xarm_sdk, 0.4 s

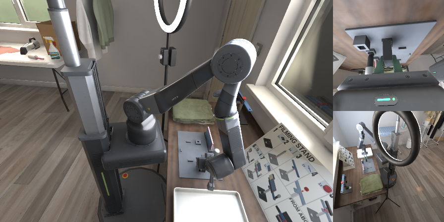R 355 -159 73, 15 64 -75, -97 22 0, 21. Base. Camera 32 -608 743, 19 79 -59, 98 -19 6
arm.set_servo_cartesian([355.4, -159.0, 73.2, -179.8, 41.0, -102.8])
arm.set_gripper_position(165)
base.move(0.0, 0.0, 0.0)

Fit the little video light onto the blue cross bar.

arm.set_servo_cartesian([355.7, -158.8, 91.4, -179.8, 41.0, -102.7])
arm.set_gripper_position(1)
